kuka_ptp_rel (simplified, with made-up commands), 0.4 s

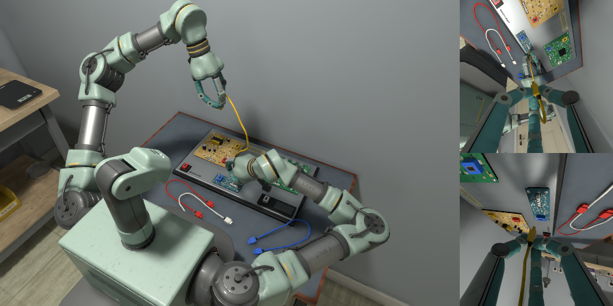R joints 83 39 -72 130 -124 72 106, 438 0 980, 28 67 -69, -85 50 14, 8, tips 0 -23 153, 7 -2 144, -6 2 145. L joints 127 25 -84 77 -90 119 24, 460 53 1227, 1 -37 -93, 100 1 0, 5, tips 0 12 148, 6 -8 146, -6 -8 146. Torso joints 279. Base. Camera -172 -312 1744, 63 33 -71, 47 -88 1

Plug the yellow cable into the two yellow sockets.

R: GRIP(17.0)
R: SET_thumb({thumb_x 0.0, thumb_y -27.7, thumb_z 0.9})
R: SET_index({index_x 17.2, index_y 14.1, index_z 14.7})
R: SET_middle({middle_x -3.6, middle_y 1.0, middle_z 2.5})
L: GRIP(29.2)
